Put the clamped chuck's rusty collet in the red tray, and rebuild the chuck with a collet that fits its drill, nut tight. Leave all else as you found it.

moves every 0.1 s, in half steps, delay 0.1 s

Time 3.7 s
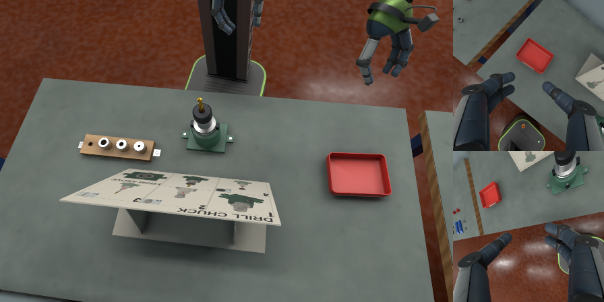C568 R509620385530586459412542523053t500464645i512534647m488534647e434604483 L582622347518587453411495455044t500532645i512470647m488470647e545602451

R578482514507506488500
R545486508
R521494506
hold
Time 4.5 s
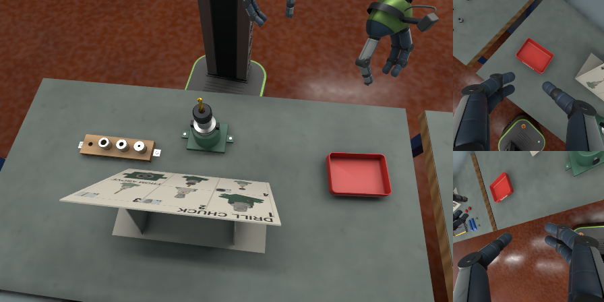C568 R526617387535585461416547528053t500464645i512534647m488534647e439602478 L582622347518587453411495456044t500532645i512470647m488470647e545603451

hold
R496496505 L498496506
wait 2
R498498503
hold
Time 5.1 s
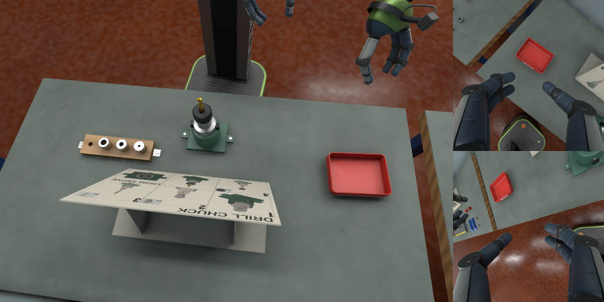C568 R525617387535585461416547528053t500464645i512534647m488534647e439603478 L582622347518586453411495456044t500532645i512470647m488470647e545603451

hold
B503500496
B513499484
B526498468
B537498453
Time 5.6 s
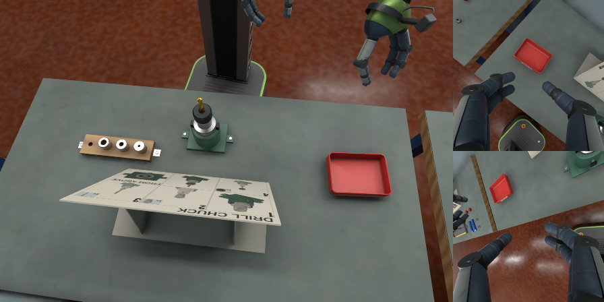C568 R523617385534585460417547529053t500464645i512534647m488534647e438603477 L579622345517586453410494457044t500532645i512470647m488470647e543603448

B545497443
B548496439
B547496440
B541496447
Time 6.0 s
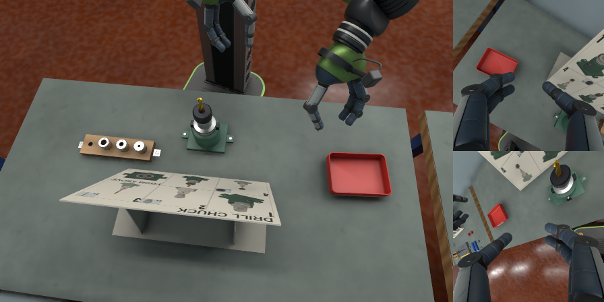C568 R498617363528585456423547542053t500464645i512534647m488534647e429603468 L547622314510587451404495472045t500532645i512470647m488470647e528603423

B532497459
R505494517497500500500 B519499476
hold
hold
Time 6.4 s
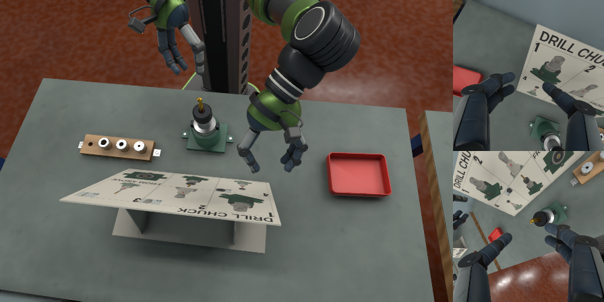C568 R475617349523585453429548552053t500464645i512534647m488534647e421603463 L518622294504587450401495484045t500532645i512470647m488470647e514603405

L506498505499500502500
hold
hold
L491500495
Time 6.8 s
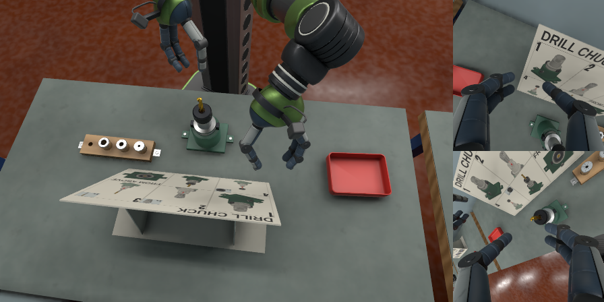C568 R478617351522585452428547551053t500464645i512534647m488534647e422603463 L520622296503586450401494484045t500532645i512470647m488470647e514603405

hold
hold
hold
hold
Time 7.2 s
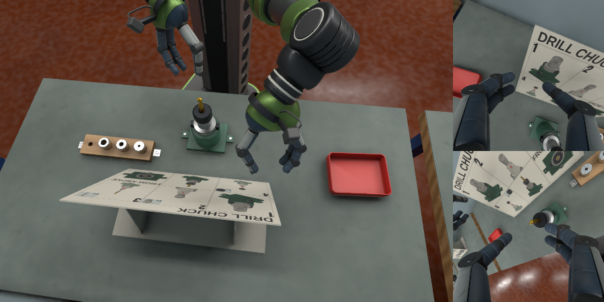C568 R476617349522585452429548551053t500464645i512534647m488534647e421603463 L518622294503586450401495484045t500532645i512470647m488470647e514603405

hold
hold
hold
R500502497506502502500
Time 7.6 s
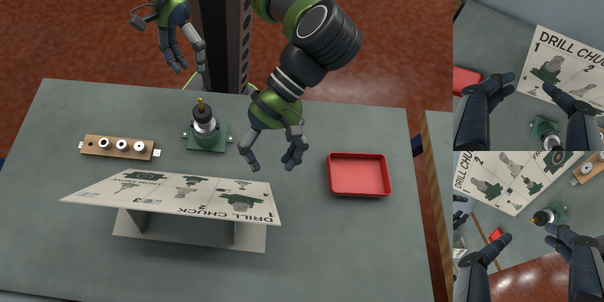C568 R477617350522585452429548551053t500464645i512534647m488534647e421603463 L519622295503586450401494484045t500532645i512470647m488470647e514603405

R505506494515504504500
R511512486524508509500
R515520478534512512500
R514526473540516514500
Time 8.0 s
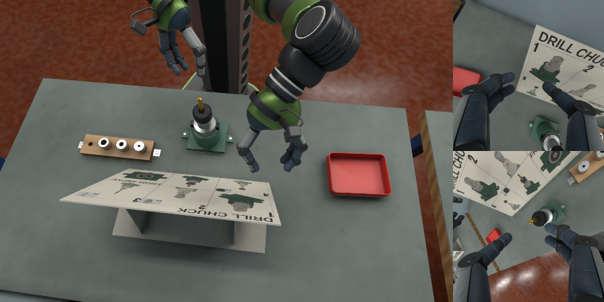C568 R477618348520588458429543556053t500464645i512534647m488534647e423602459 L519622295503586450401495484045t500532645i512470647m488470647e514603405

R512530471543518516500
R511532476544518519500
R510534480544518519500
R508536483542518521500
